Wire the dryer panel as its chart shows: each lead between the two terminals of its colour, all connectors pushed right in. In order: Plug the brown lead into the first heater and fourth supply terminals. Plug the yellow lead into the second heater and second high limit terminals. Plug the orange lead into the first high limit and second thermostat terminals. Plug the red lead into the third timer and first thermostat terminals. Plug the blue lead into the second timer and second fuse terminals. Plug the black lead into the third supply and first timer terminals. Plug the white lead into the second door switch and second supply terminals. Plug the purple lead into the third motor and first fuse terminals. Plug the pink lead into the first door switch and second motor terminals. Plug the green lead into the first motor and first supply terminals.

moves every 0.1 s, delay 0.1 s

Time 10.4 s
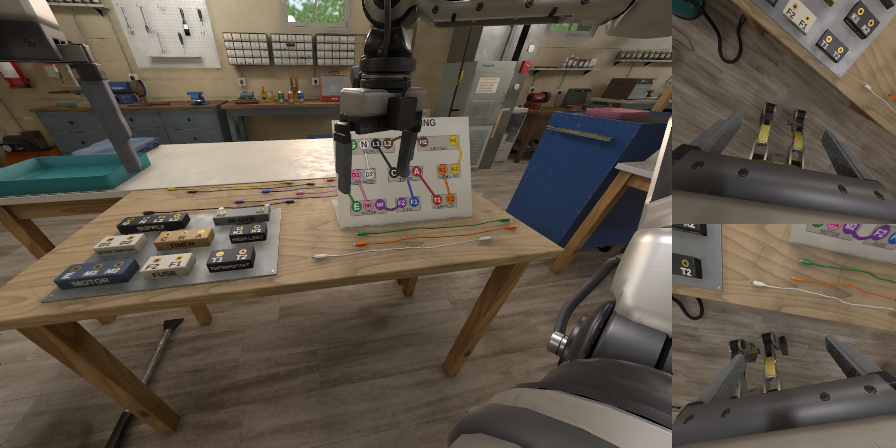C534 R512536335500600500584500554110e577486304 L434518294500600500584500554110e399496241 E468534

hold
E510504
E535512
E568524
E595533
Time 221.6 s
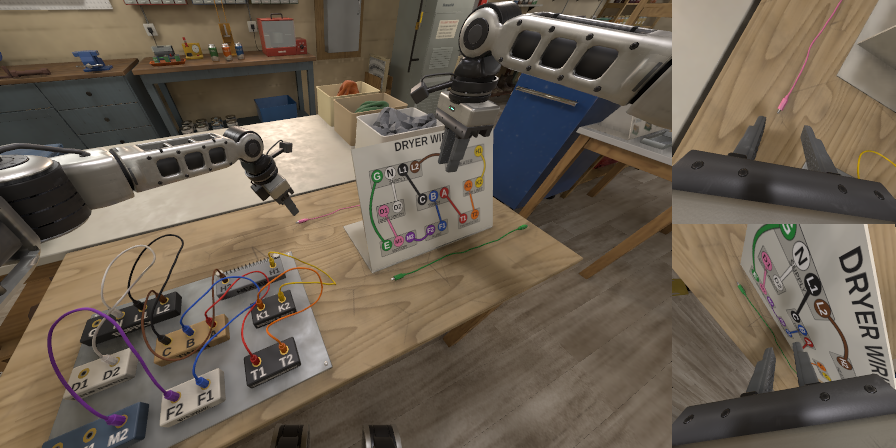C545 R555562356506600498487503599026e588516296 L464602369526594522565500424050e409539299 E500545

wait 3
L499500499
hold
L500500500
hold
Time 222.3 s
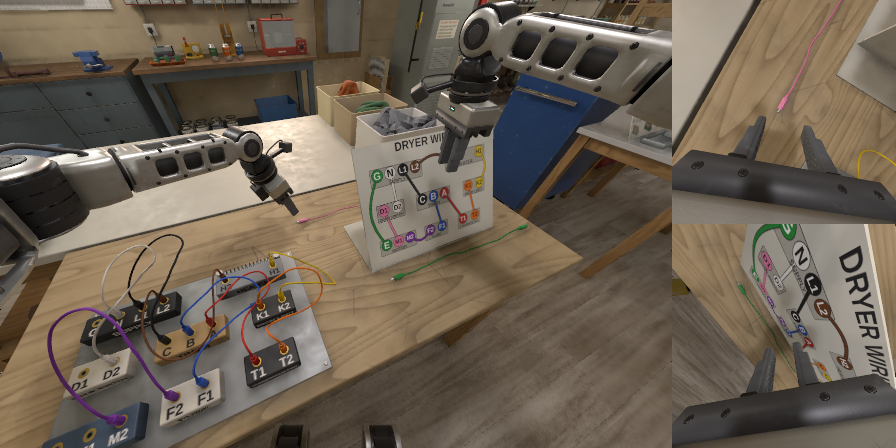C545 R555562356506600498487503599026e588516296 L464602369526594522565500424050e408539298 E500545

L501502501500500500478
L506510505
L512519509
L514524510
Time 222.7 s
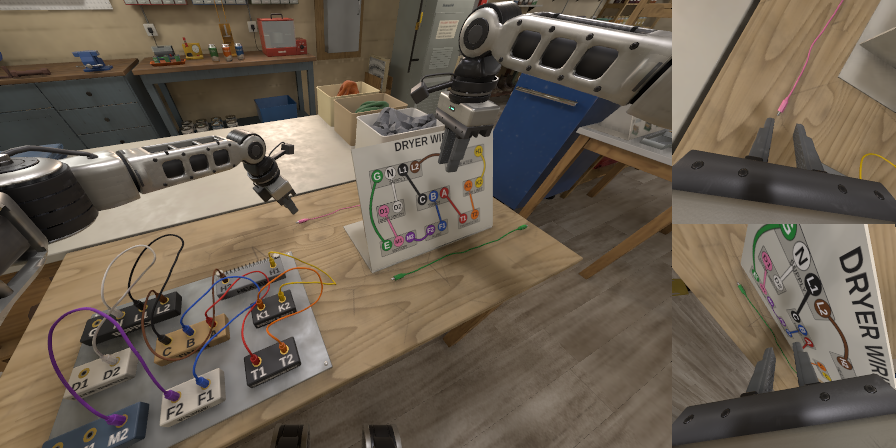C545 R555562356506600498487503599026e588516296 L465605370526594522565500424028e410540299 E500545

L512525509
L510523508
L508521506
L505519504500500500500
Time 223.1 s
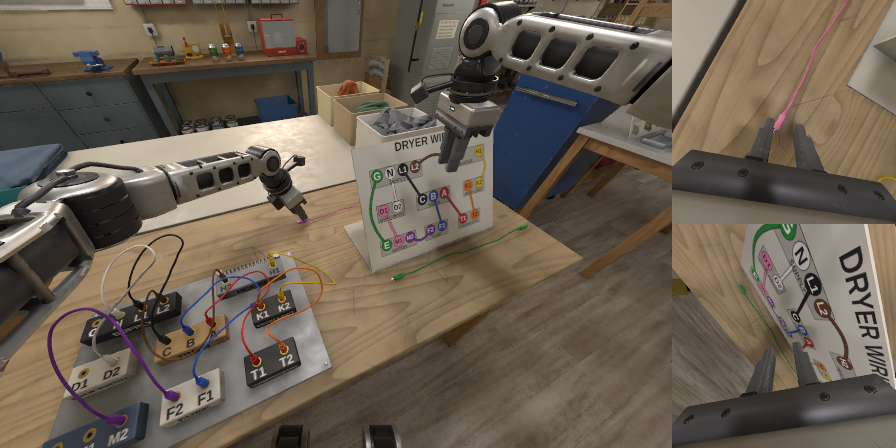C545 R555562356506600498487503599026e588516296 L470615374526594522565500424028e419546301 E500545

L503516503
L501513501
L500509501
L500505500
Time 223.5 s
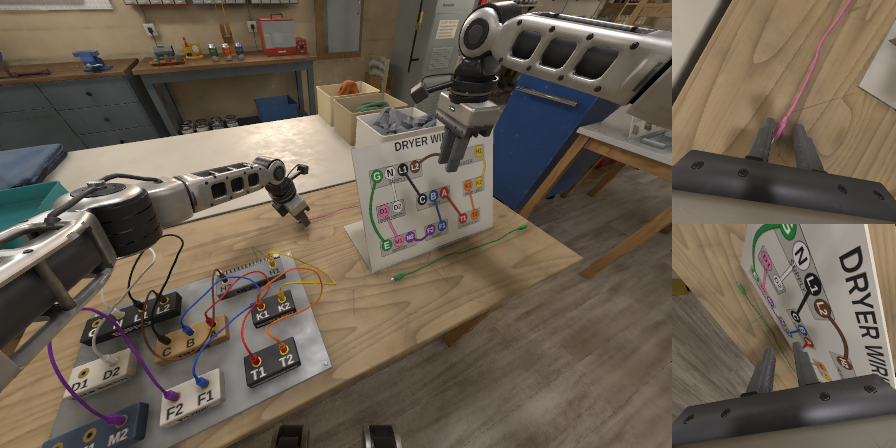C545 R555562356506600498487503599026e588516296 L471621375526594522565500424028e424550302 E500545

hold
hold
L501502500500500500472
hold
hold
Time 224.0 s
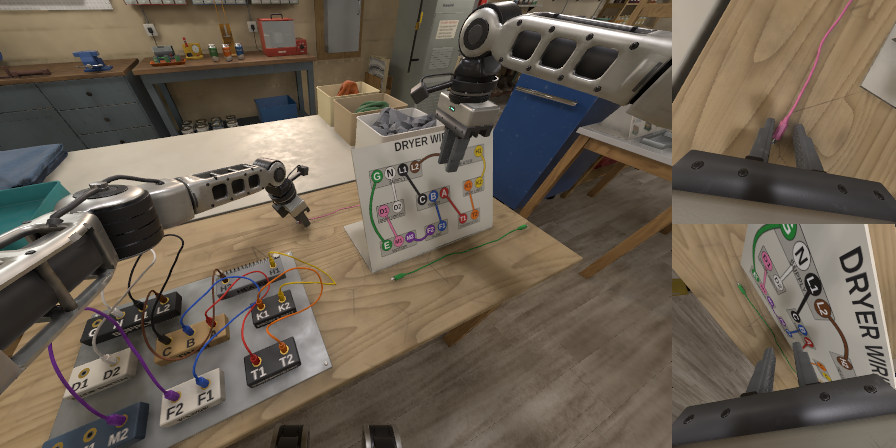C545 R555562356506600498487503599026e588516296 L471622375526594522565500424014e425550302 E500545

hold
hold
hold
L489488495499502499500e483490498
L476475490499503499500
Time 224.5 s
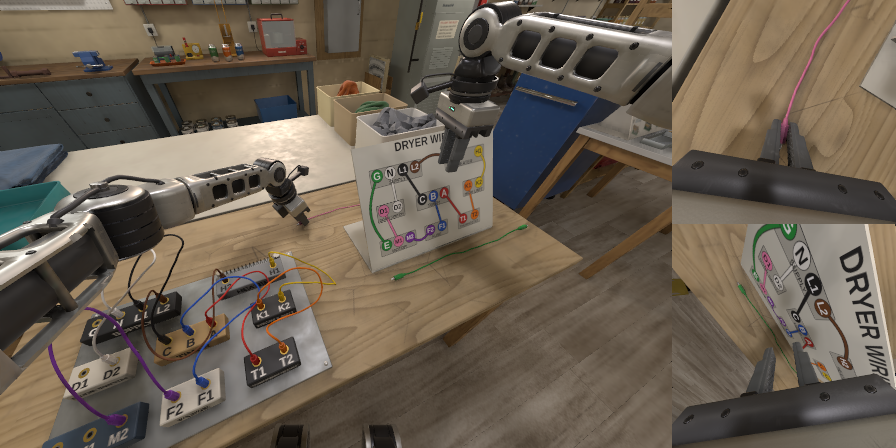C545 R555562356506600498487503599026e588516296 L471622375526594522565500424011e425550302 E500545

L460470484500504500500
L451476479500506500500
L444483477500507499500
L441491475499507499500e453492471
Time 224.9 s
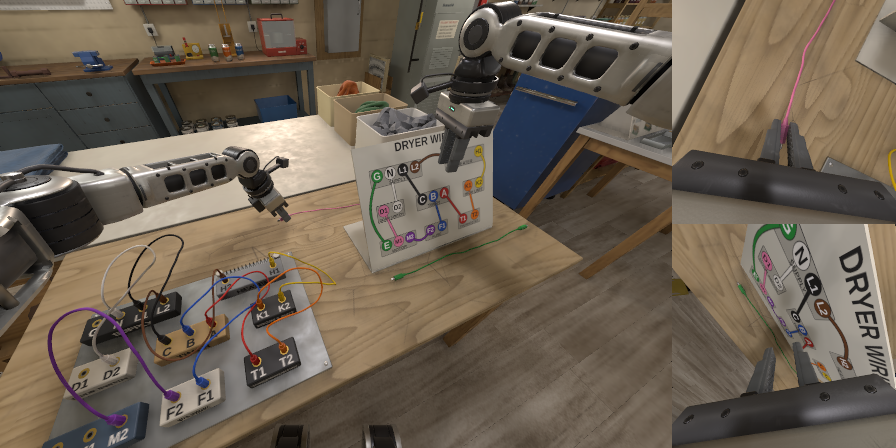C545 R555562356506600498487503599026e588516296 L456612369527594521560500420011e406544296 E500545

L440498474499507500500e459494470
L440502474499507500500e464496468
L442505475500506500500
L444508476500505500500
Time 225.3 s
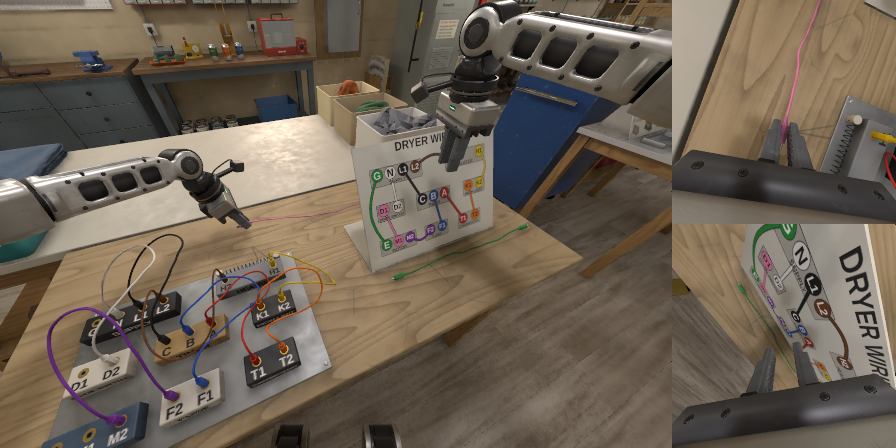C545 R555562356506600498487503599026e588516296 L431609358530594517551499414011e388541283 E500545

L447510478500505500500
L449512479500504500500
L453513480500503500500
L457513482500503500500
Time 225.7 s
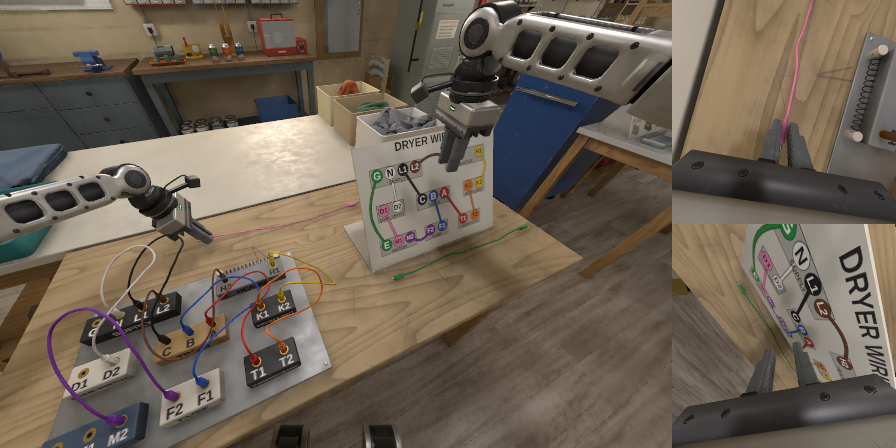C545 R555562356506600498487503599026e588516296 L408614348531594515545500411011e379542271 E500545

L463513485499503501500
L470512487500503501500e496501494
L479511491500502500500e498500496
L485508494
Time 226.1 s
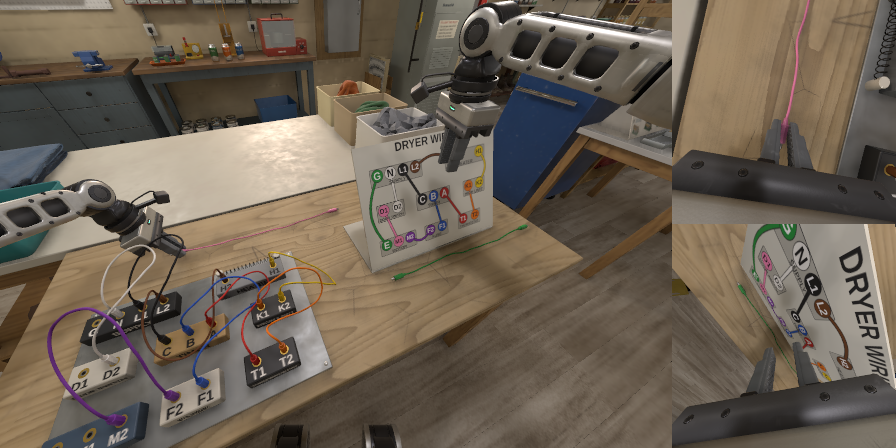C545 R555562356506600498487503599026e588516296 L392619341532594513541499409011e376543266 E500545

L493505497
hold
hold
hold
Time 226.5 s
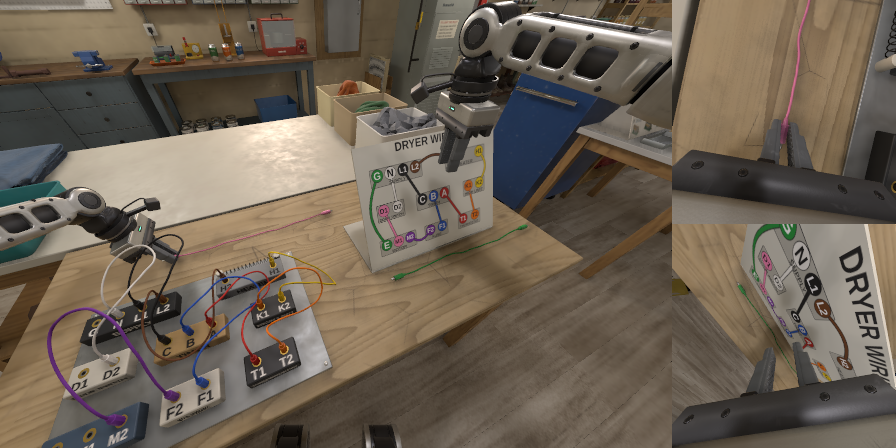C545 R555562356506600498487503599026e588516296 L388621340532594513540499408011e376544265 E500545

hold
L501500500
hold
hold
hold
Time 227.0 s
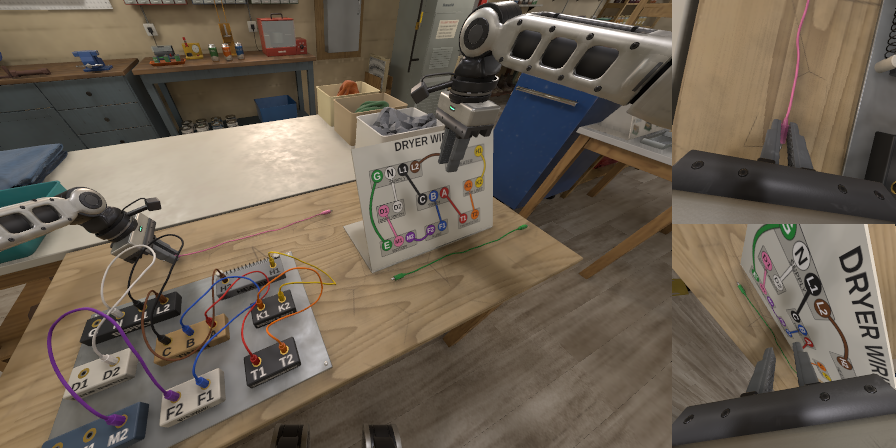C545 R555562356506600498487503599026e588516296 L389621340532594513540499408011e376544265 E500545

L500501500500500500515
hold
hold
hold
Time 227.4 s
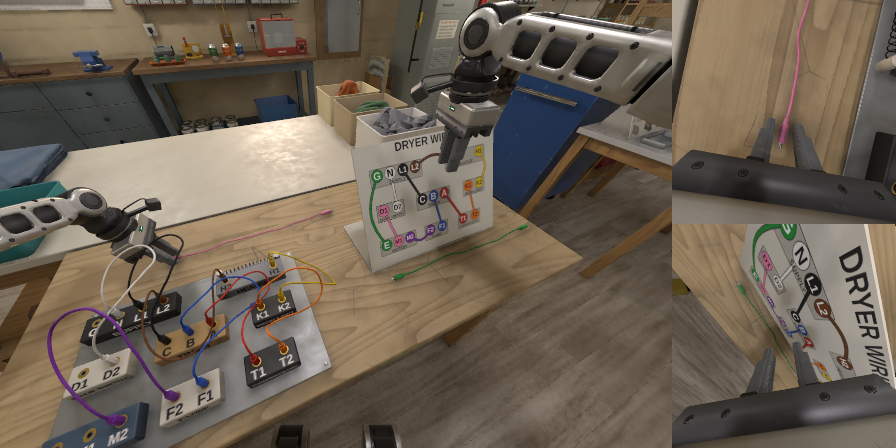C545 R555562356506600498487503599026e588516296 L389622340532594513540499408026e376544265 E500545

R500499500501500500500 L499489499
R500498500502500500500 L497469498
R500496500503500500500 L494450498501500500500
R500495500 L493441497
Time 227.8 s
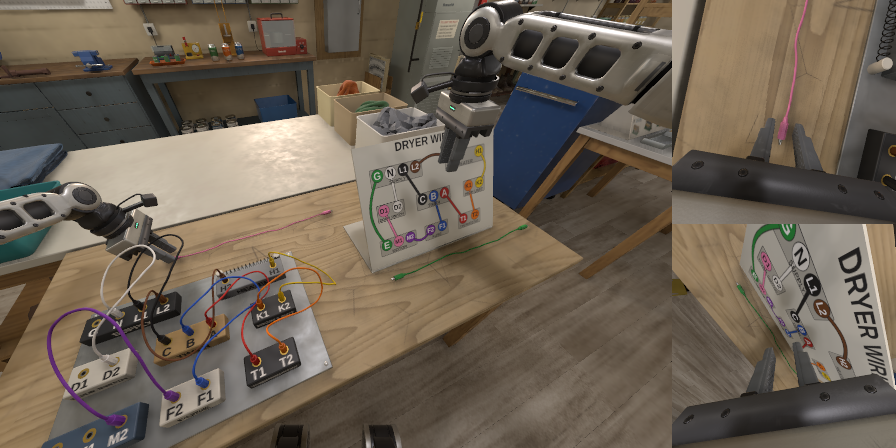C545 R555562356506600499487502599026e589516295 L388616339532594513540499408026e374542263 E500545

R500495500 L493437497
R500495500 L493436498
R500495500 L494436498e497482497
R500495500 L496436498e499483501
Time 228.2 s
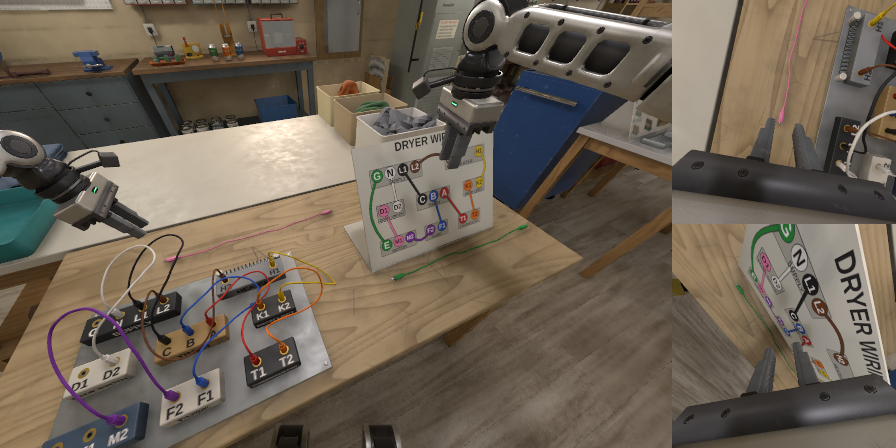C545 R555560356506600501487500599026e589515295 L385589338532594514540500408026e371534258 E500545

R500493501500499498505 L503439501498503504505e505482510
R500490501501497493500 L514445505496509510500
R501487502502495488506 L524454510494513516506
R501486503503494485500 L531466513494515521500
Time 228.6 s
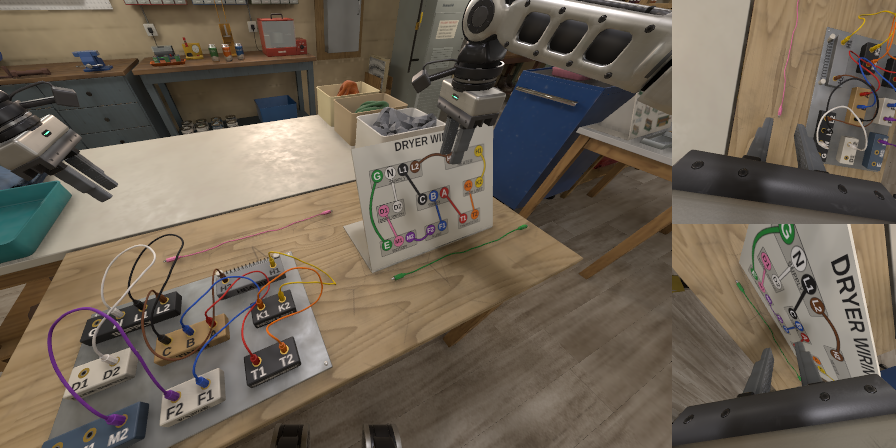C545 R555557357510599502485500599031e588513295 L387563338526596510535501406031e373526262 E500545

R501486503503494483506 L534476514495517523506
R500486503503493483500 L535482514496518523500
R500486503504493483500 L535485514497517523500e529475528
R500485503505494484500e488485500 L535486514499517524500e531468523
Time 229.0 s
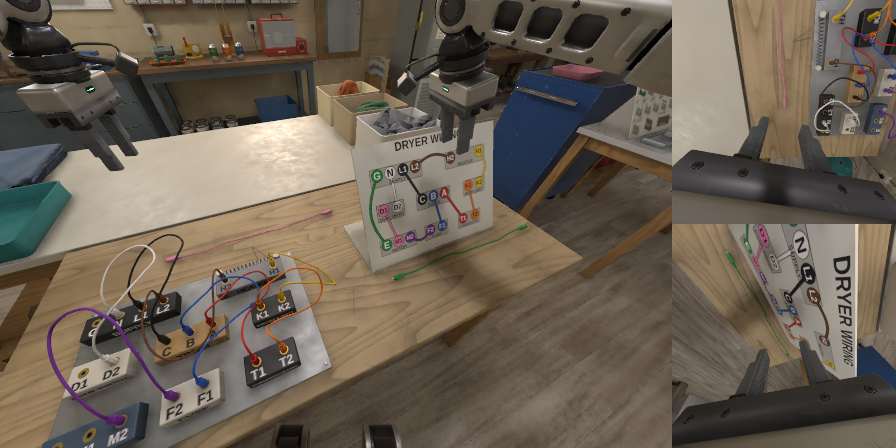C545 R555551358533594508476500597043e581508297 L400551344495600500511501401043e384519278 E500545

R501486502505494484505e488481498 L535485513501517524505e533465519
R500486503505493484500e487479496 L535486513502517523500e535465515
R500486503505493484500e488482496 L535486513504517523500e536469513
R500486503506493485500e490487497 L536486513505517523500e537472511
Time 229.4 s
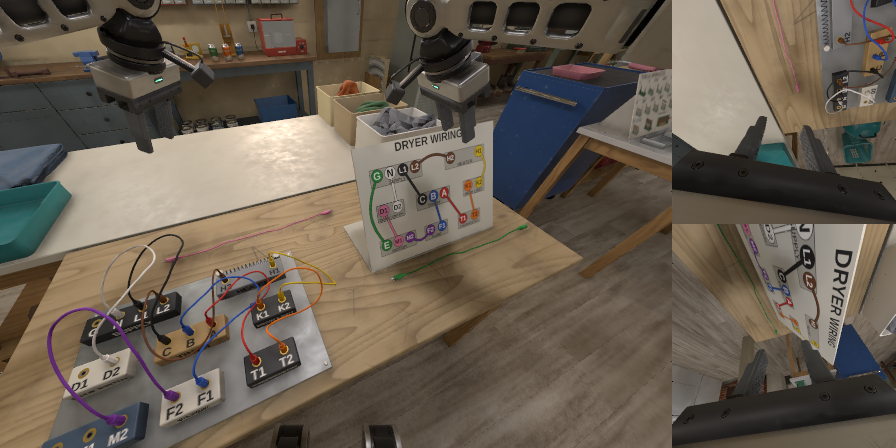C545 R556545359553583519467500594048e576501296 L415545350462592506486500401048e398504287 E500545

R500487502507494485500 L536486514507517522500e537475509
R500487502507494485500 L536485513508517521500e535481508
R500486502507493485505 L536486512509517521505e532487507
R499486503507493485500 L536487512510517521500e531491506
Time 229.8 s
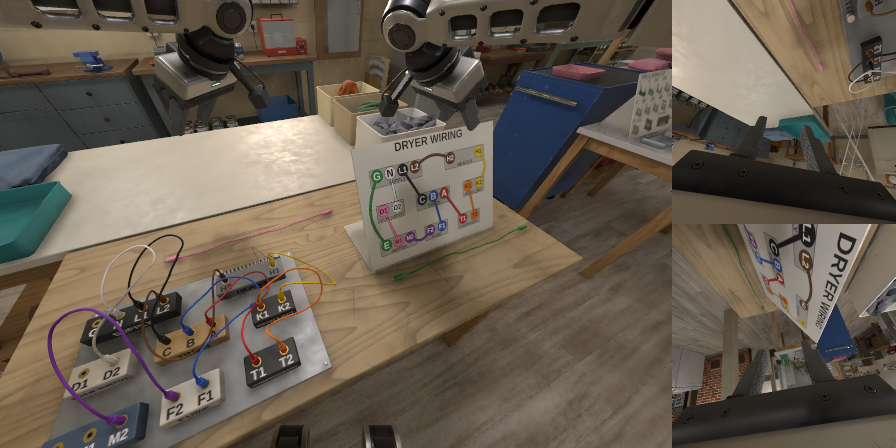C545 R556539360568567532458500591048e572496295 L431539356437573526462500408048e413494291 E500545

R500488502507494486497 L533488511511516518497e527492504
R500491501506496489500 L527490509510513514500
R499493501504497493500 L518493506507509509500
L508497503
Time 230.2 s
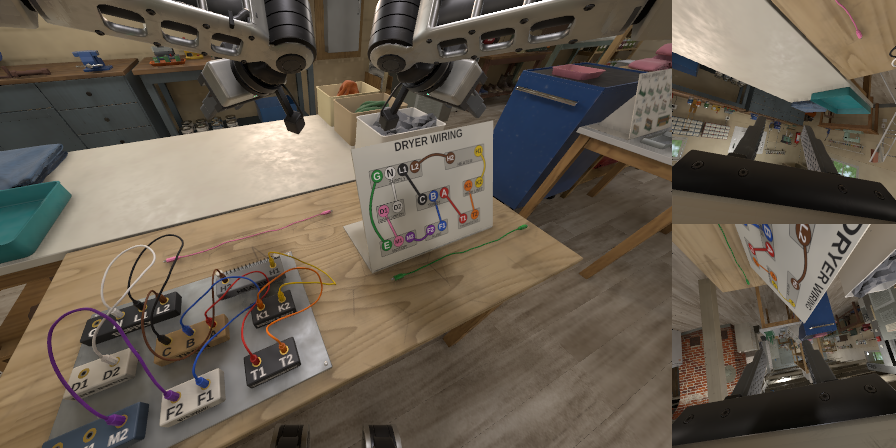C545 R556534361576549544450500587050e570493294 L444534360429549551442500419050e425491293 E500545

hold
hold
hold
hold
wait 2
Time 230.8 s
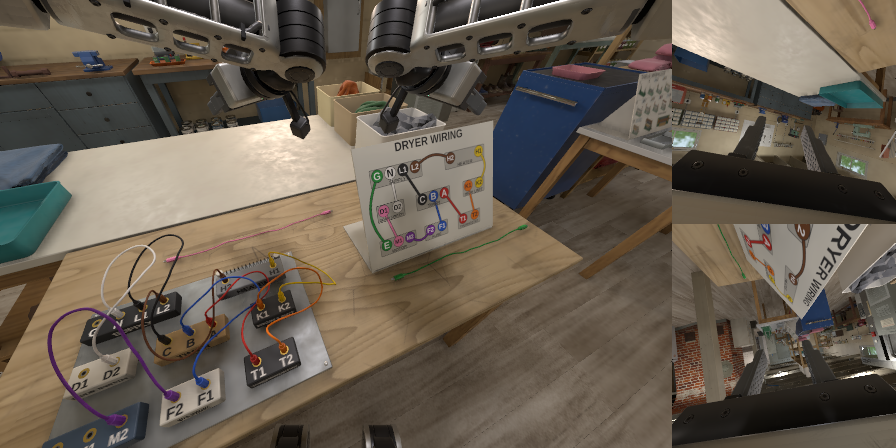C545 R555533361576546545449500586050e570493294 L446533361430546555439500421050e426490293 E500545

hold
R501500499 L499500500
hold
R500500499
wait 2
B500500501
B502500509
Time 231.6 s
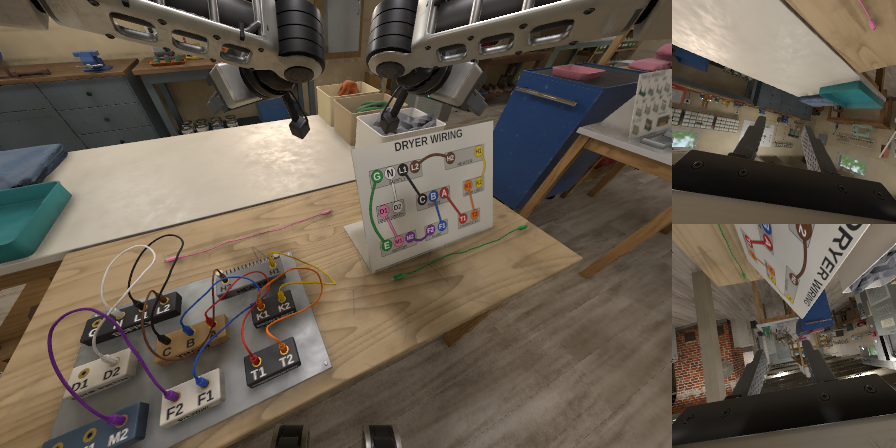C545 R556533361576546545449500586050e570493294 L446533361430546555439500421050e426490293 E500545

B505500522
R499500501 L499501500 B508500538
R498501502 L498501500 B511501552
R498500501 L498501500 B514501563
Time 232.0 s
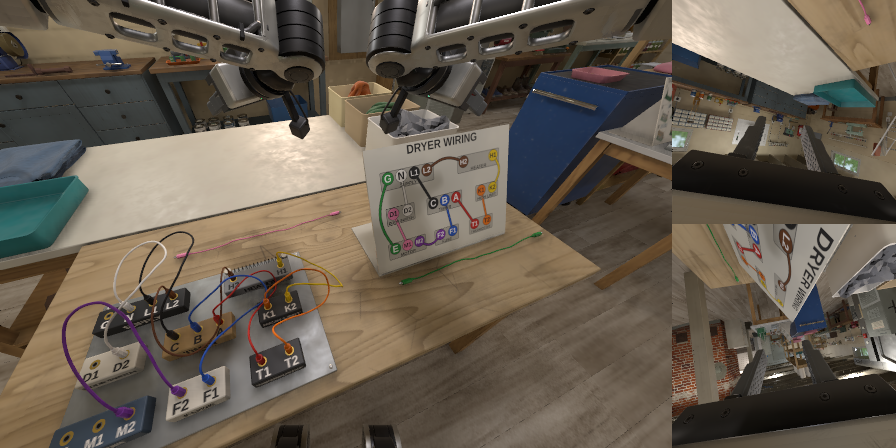C545 R555533361576546545449500586050e570493294 L446533361430546555439500421050e426490293 E500545

B515501569
R499500500 L499501500 B515501571
B515501568
B514501562
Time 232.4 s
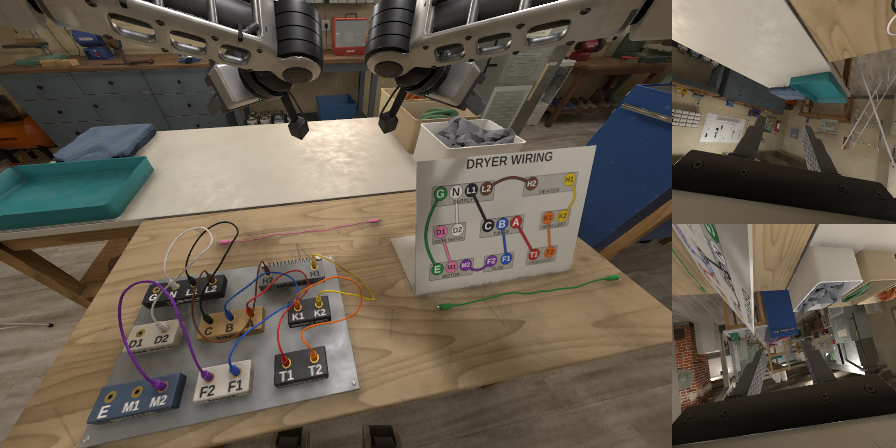C545 R555533361576546545449500586050e570493294 L446533361430546555439500421050e425490293 E500545

B511500552
L501499500 B508500540
R502500499 B505500524
L502499500
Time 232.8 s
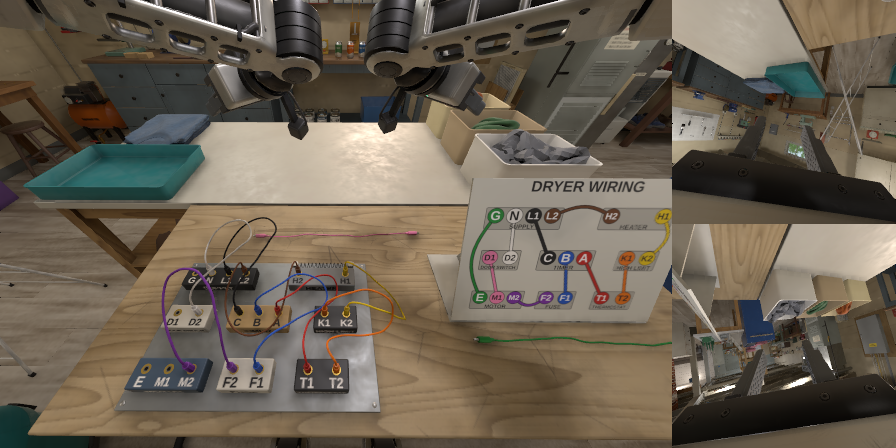C545 R555533361576546545449500586050e570493294 L446533361430546555439500421050e426490293 E500545

R502500499
R502500499 L502500500
hold
hold
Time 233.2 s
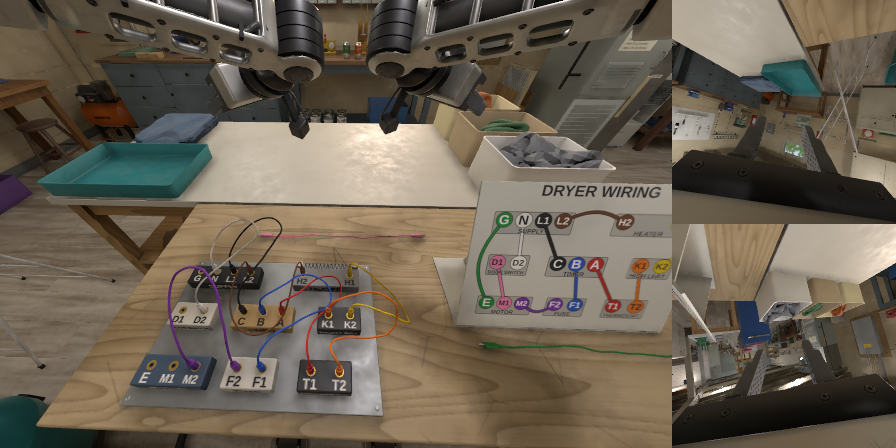C545 R555533361576546545449500586050e570493294 L446533361430546555439500421050e426490293 E500545

hold
hold
R501520501498505504500 L497520501498494497500
R501542503496511507500 L495542502495489493500
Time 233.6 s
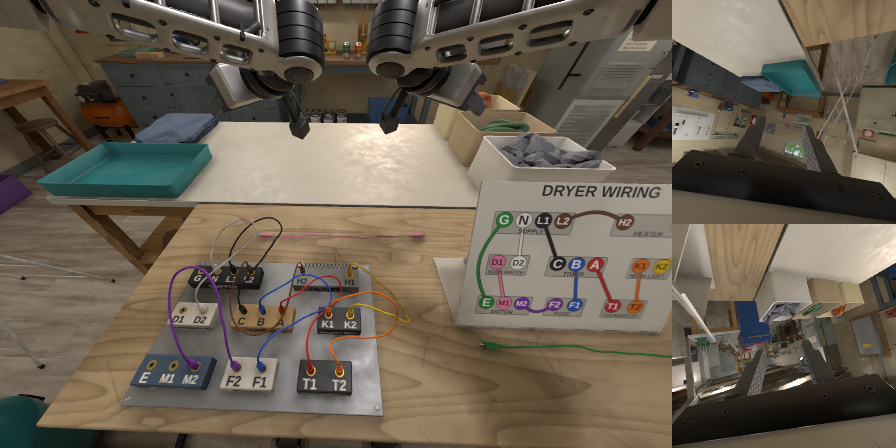C545 R556534361576547545449500586050e570493294 L446534361429546554440501420050e426490293 E500545

R501560504496514509500 L495560503494486491500
R501567502496514510500e490536517 L497567501495485491500e510536518
R501569500497512509500e491537515 L499569499496487492500e510537516
R501567499498510507500e492538512 L500567500497490493500e509538514
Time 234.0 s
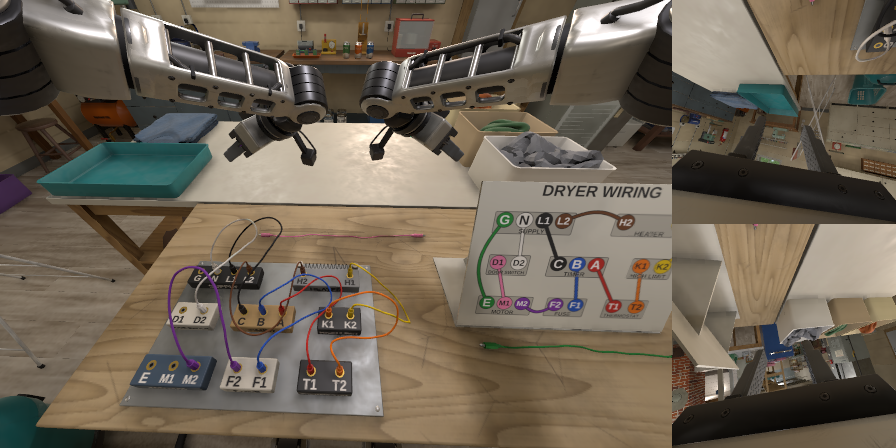C545 R556559362576559526468500595050e567505301 L444560361427559535457500409050e429503300 E500545

R500564499499507505500e493537510 L499564500498493495500e507537510
R499559500499505504500e492535507 L499559499498495496500e508535508
R500552500499504504500e492530505 L500552499499496497500
R500546500499503503500 L500546500499497497500
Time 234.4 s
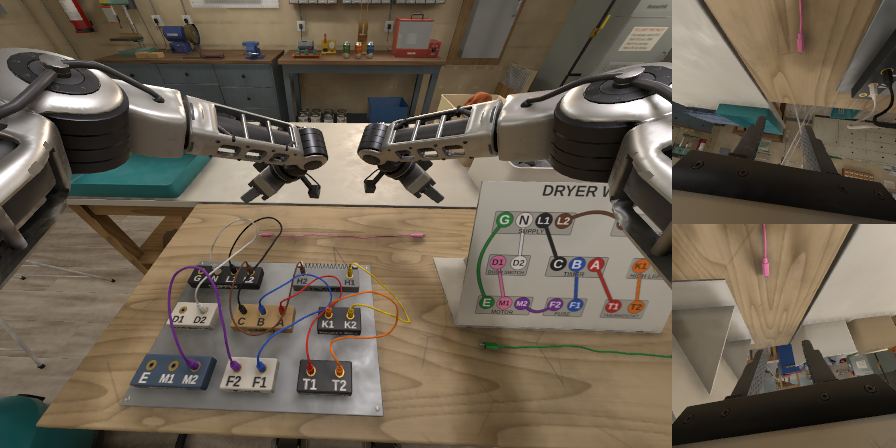C545 R556586361574565517478500598050e563521305 L444586361428565525467500405050e433519305 E500545

R500537500500502502500 L500536500500498498500
R500527500500501501500 L500527500500499499500
R500514500 L500514500
L500504500
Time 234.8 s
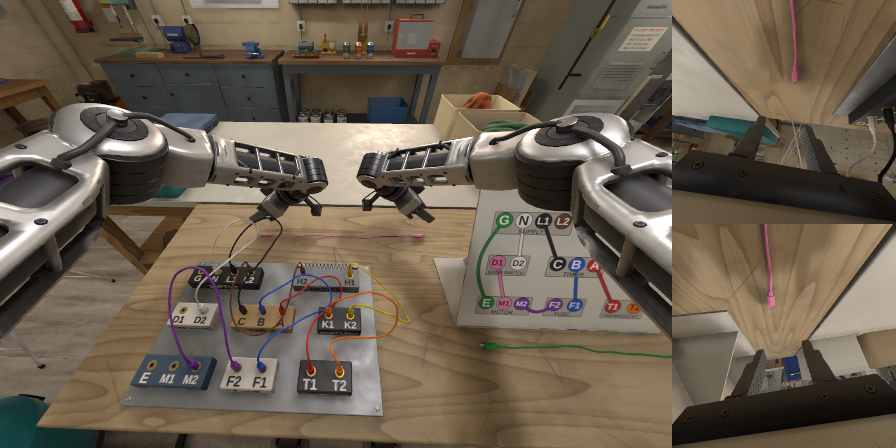C545 R556601361573567514481500598050e560532306 L444601361429567522470500405050e436530306 E500545

hold
L500500500
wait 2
R500514499500500500475 L500514499500499499477
R499528498 L501527499
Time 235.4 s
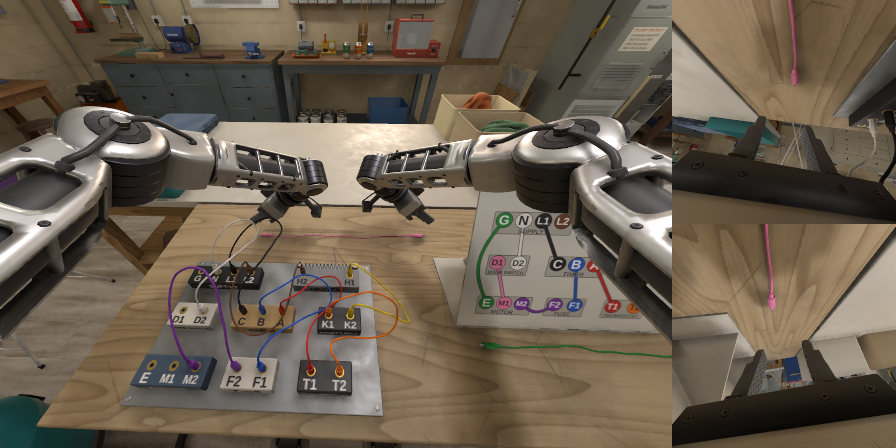C545 R556601361573567514481500598050e560532306 L444601361429567523470500405050e436530306 E500545

R499533498 L502533499
R499530498 L501530500
R500526498 L501526499e505523497
R500522499 L500521500
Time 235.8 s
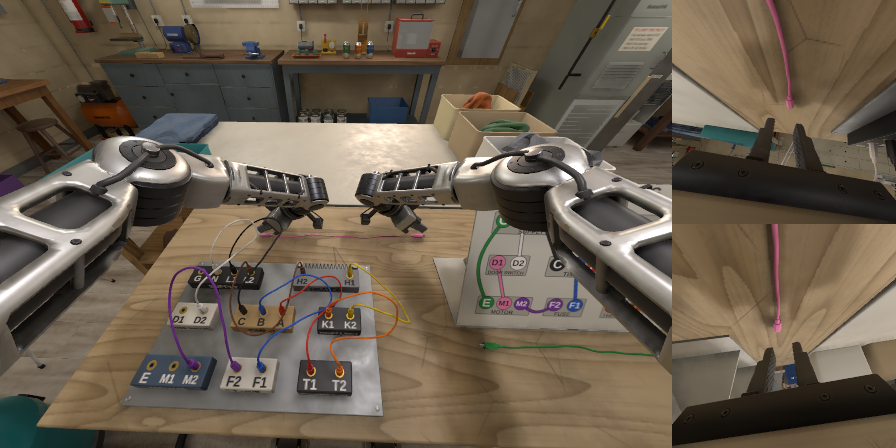C545 R556613361573567514481500598025e557541306 L444613361429567522471500404027e439539306 E500545

R499516500 L500517500
R499512500 L501512500
R500506500 L501506500
L500502500
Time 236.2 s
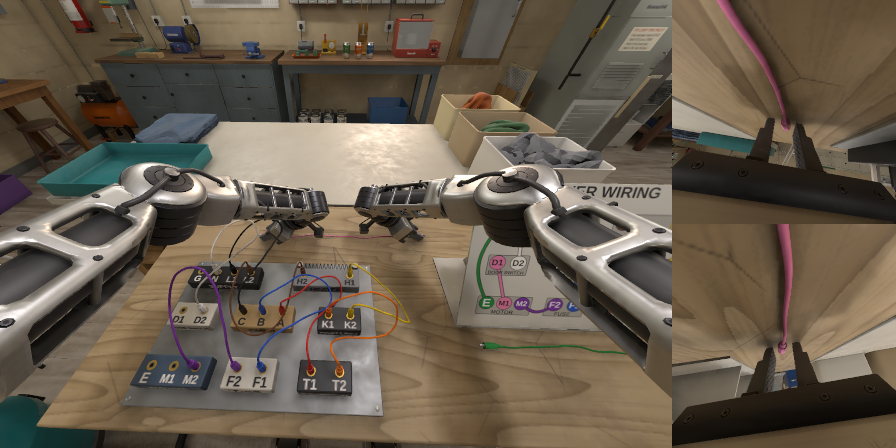C545 R556621360573567514481500598025e554546305 L444621361429567522471500404027e441546305 E500545

R500501500
R500501500500501501475 L500502500500500500473
hold
R501501501500500500500
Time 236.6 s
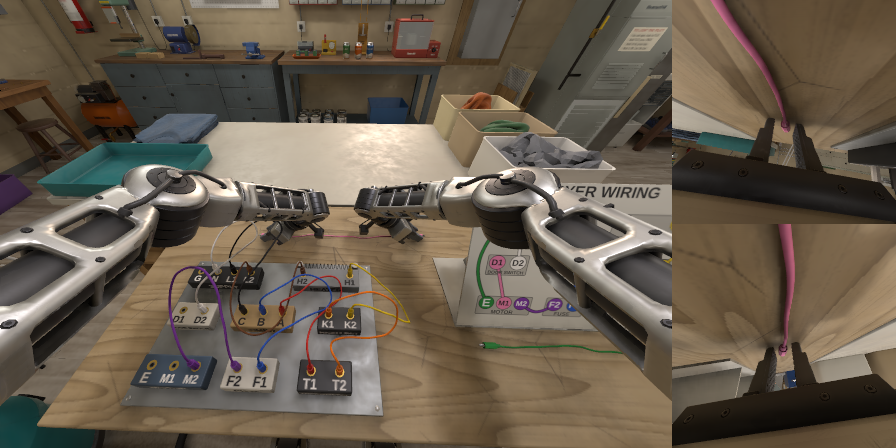C545 R556621360573567514481500598011e554547305 L445621361429567522471500404016e441546305 E500545

hold
hold
hold
R499480500500500502500e509480504 L501480500499500497500
R497457500499499503500 L503458500498500495500
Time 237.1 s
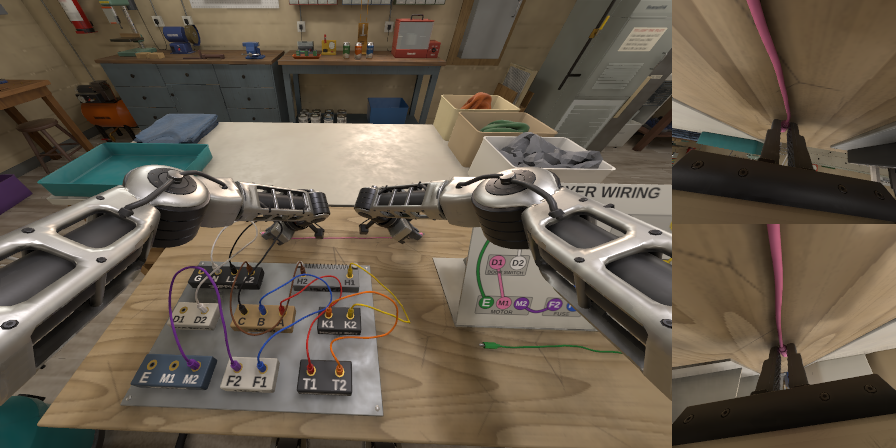C545 R556621361573567514481500598011e554547305 L445621361429567522471500404011e442546305 E500545

R495441500499499505500 L504441501498500493500
R494438499499498506500 L505438500497500492500
R494436500498496507500 L505436501496499491500e481457497
R494436501497493508500e522456492 L506436500496499489500
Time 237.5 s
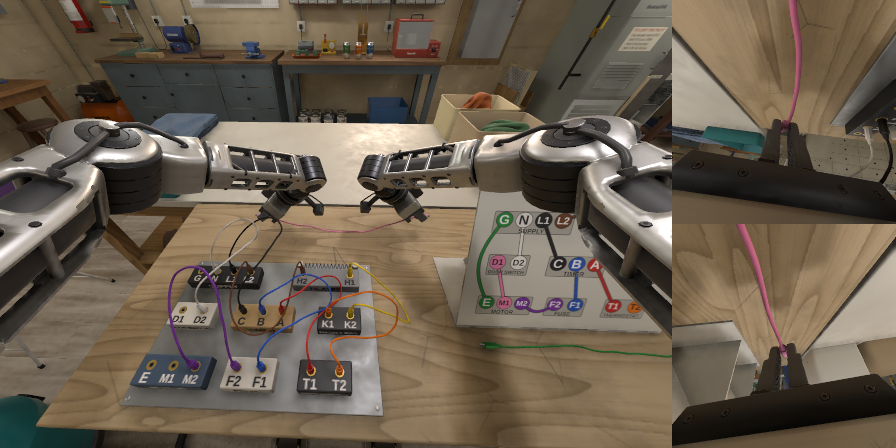C545 R554599360568572515479499598011e563530306 L446599361436574520470500405011e432531306 E500545

R492436501496489511500 L507437500495500485500
R488440499495487514500 L509441500494500481500
R479452493495496516500 L512452498493500477500
R470465487495509517500 L516466496492501476500
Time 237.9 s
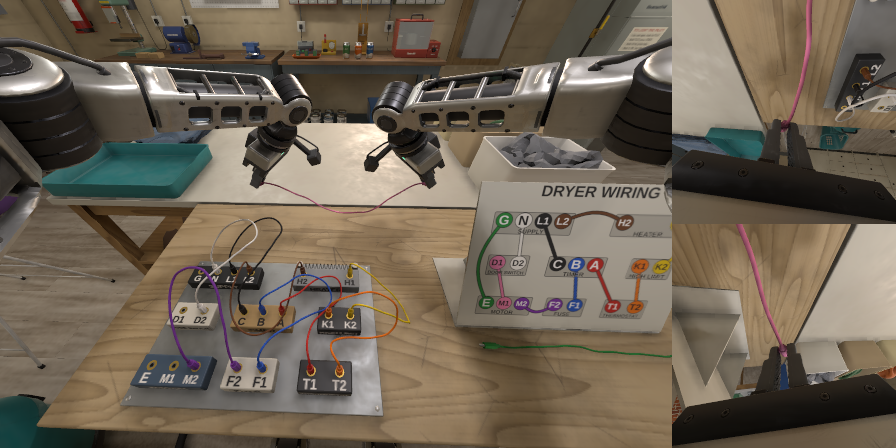C545 R550573360552583520464500593011e573513302 L450573361453587514471500404011e424516303 E500545

R465480484495519515500 L515481495493501478500
R466490483497524513500e484498504 L514491495494501482500
R467498482498527512500e487500503 L514497494495501484500
R468499482500528511500e491501502 L514500494495501486500
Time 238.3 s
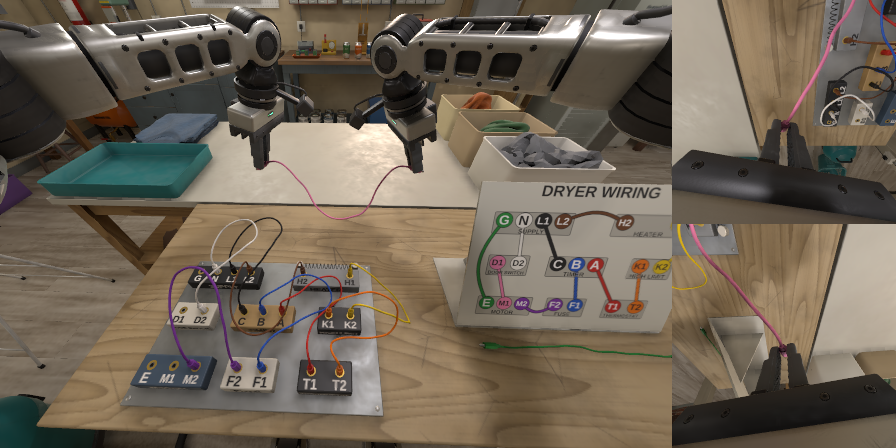C545 R537562354535593505486500599011e570510302 L456563359484599505469500405011e419514301 E500545

R468501482501528510500e494502502 L514501494495501487500
R468502482502527510500e497501501 L514501495496500487500
R468502482503527510500 L513501495496500487500
R468501483504528510500 L513502494495501487500
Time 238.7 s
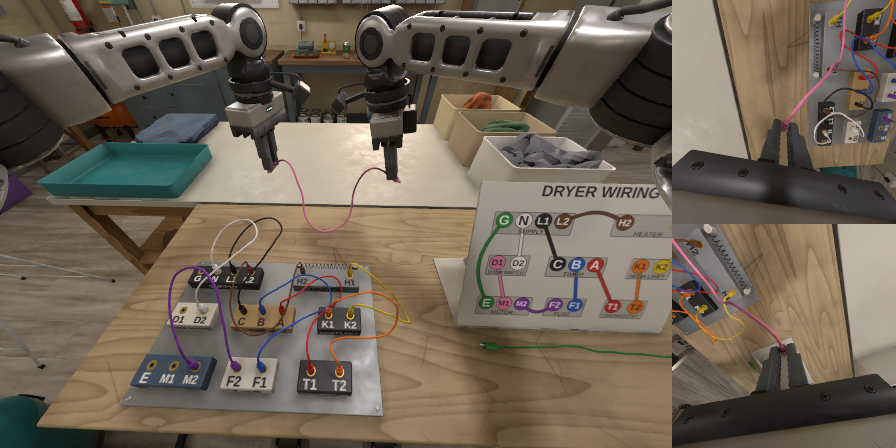C545 R523562346520598495527499596011e567510302 L462563356504600499468500405011e416517301 E500545

R468501483504528509500 L514501494495501487500
R468501483505528509500 L514502495495501487500
R467501483507528508500 L513501495496501487500e495506499
R467500483507528507500 L513501494496501487500
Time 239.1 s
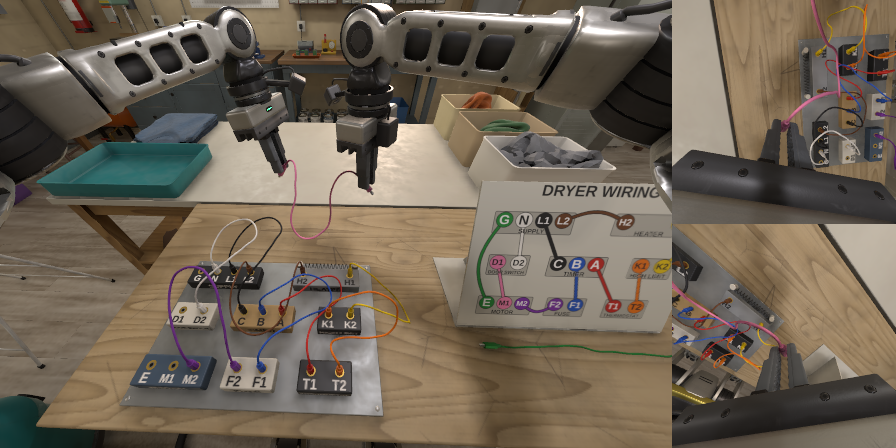C545 R509563339505600497563500577011e567511302 L468563354523597492467500406011e414521301 E500545

R466500483508528507500e493491499 L514500494495501487500
R466501483508528506500e489488499 L514501494495501487500
R467501484509528505500 L514502494495501487500
R466501484509528504500 L513502494495501487500
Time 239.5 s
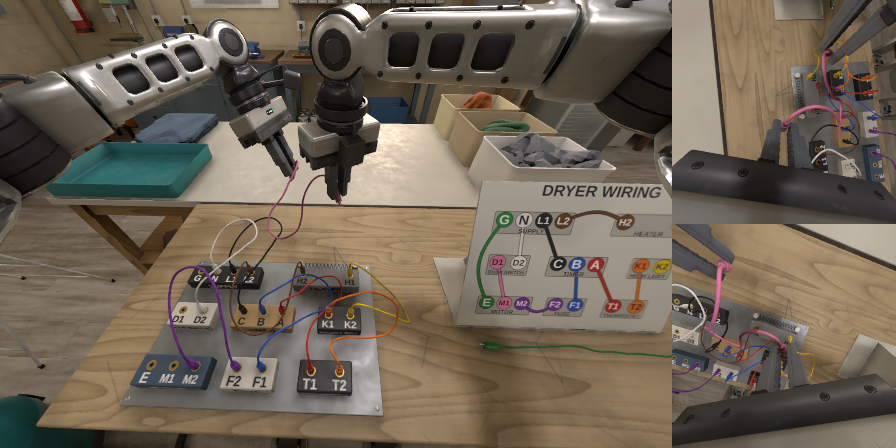C545 R495563331496600508589500545011e564507302 L474564352541590485465500406011e412525300 E500545

R467501485509527503500 L513501494495501487500
R468501486509526502500 L513500494495501487500
R472500487509524501500 L511501495496501489500
R477500489507519500500e468490494 L509501497497500491500
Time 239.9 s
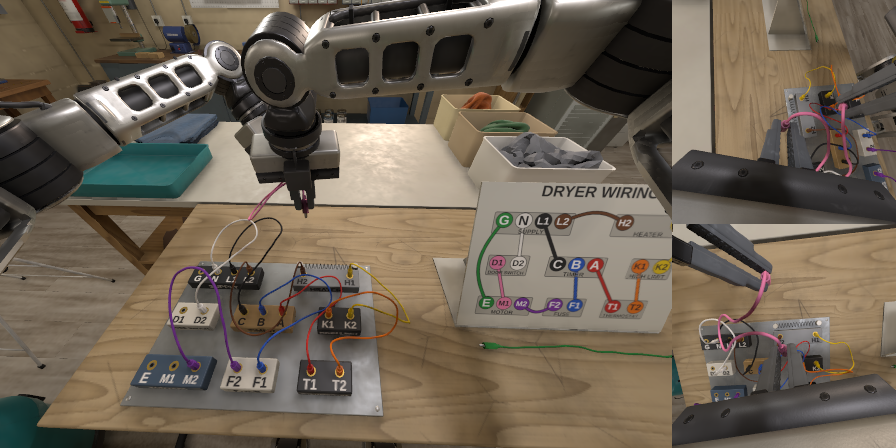C545 R481564325498597523600500507011e552503301 L479564349557579478464500407011e411531300 E500545

R487500494504511500500e481493495 L506500498
hold
hold
hold
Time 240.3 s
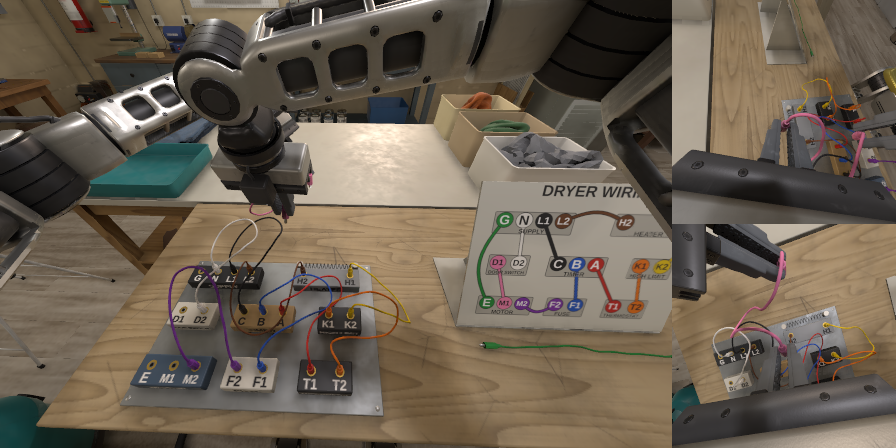C545 R474563322503596529599500489011e544500300 L482564348563574476464500407011e411533300 E500545

hold
hold
B500500501
B498500508
B496500520
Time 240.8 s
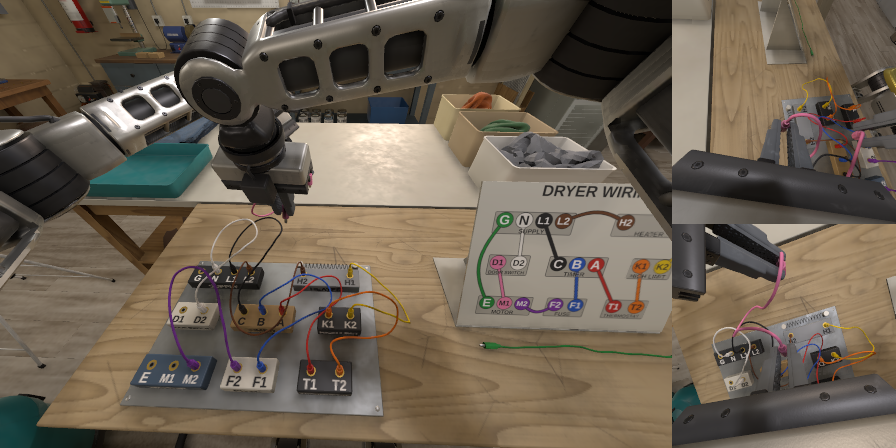C545 R474563322503596529599500489011e544500300 L482564348563574476464500407011e411533300 E500545

R499500499 B493500534
L498499500 B491500546
R499500500 B489499557
R499500500 B488499565
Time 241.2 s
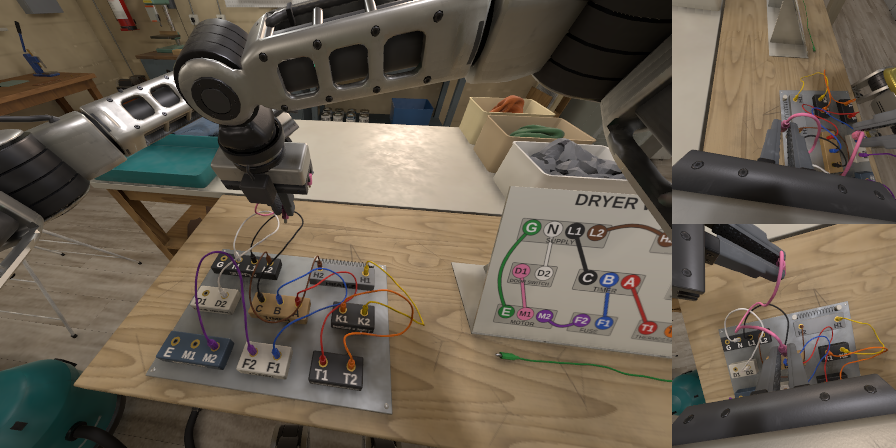C545 R474563322503596529599500489011e545500299 L482564348563574476464500407011e413533302 E500545

L499500499 B487499571
B486499575
B485499576
B485499575
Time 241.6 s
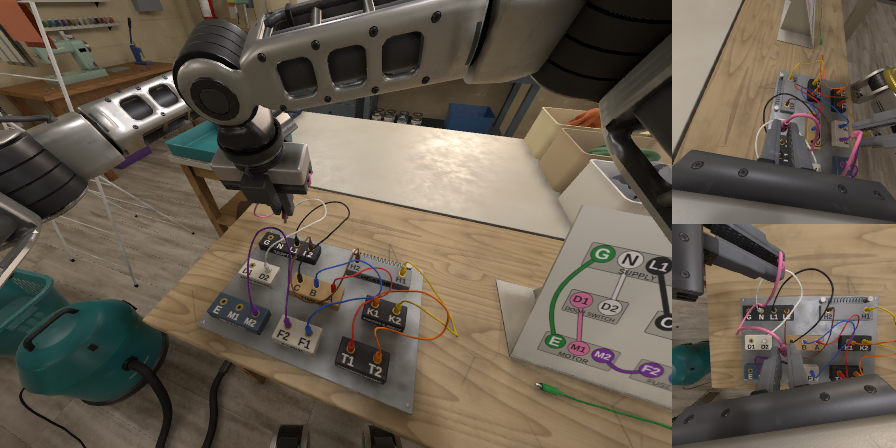C545 R474563322503596529599500489011e546500299 L481564348563574476464500407011e413533303 E500545

B486499571
B488499564
B490500555
B492500544
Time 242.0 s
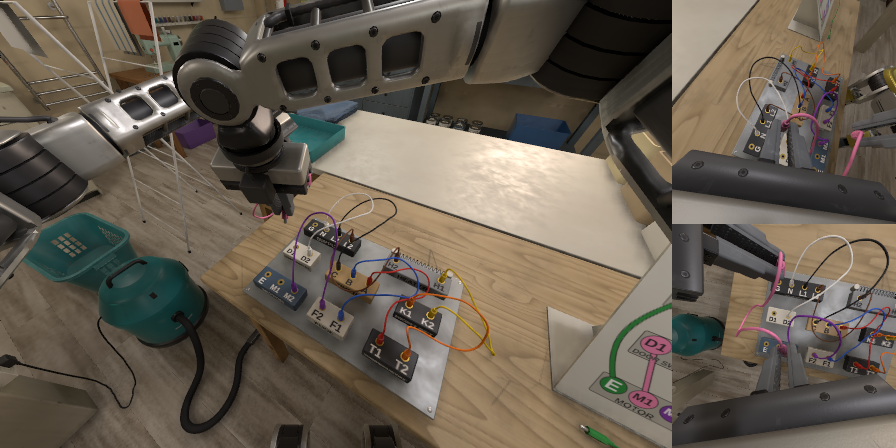C545 R474563322503596529599500489011e545500299 L481564348563574476464500407011e412533302 E500545

L501500501 B494500532
B496500518
L502500500
R501500500
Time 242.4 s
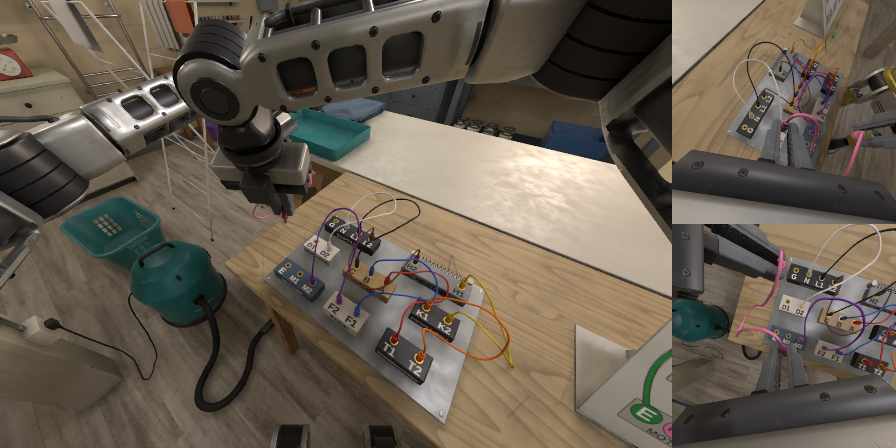C545 R474563322503596529599500489011e544500300 L482564348563574476464500407011e411533300 E500545

hold
hold
R500500500 L500500500
hold
hold
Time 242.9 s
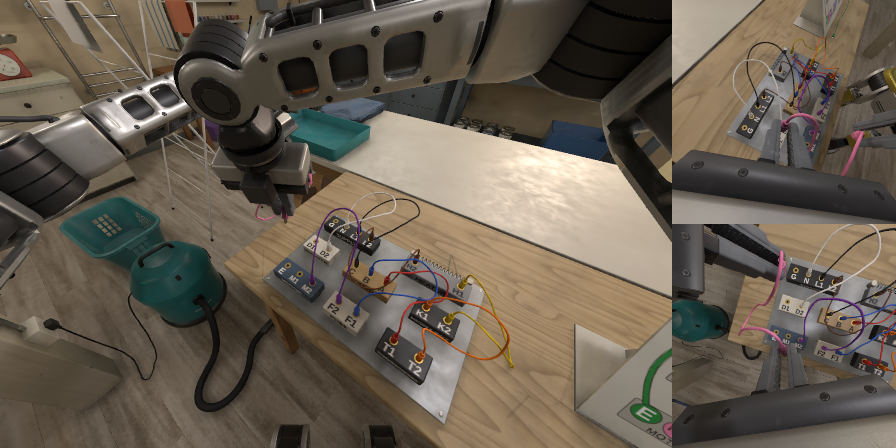C545 R474563322503596529599500489011e544500300 L482564348563574476464500407011e411533300 E500545

hold
R500514501507500499500 L501513500
R501530501515500498500 L502529500
R500545501520500498500 L501544500
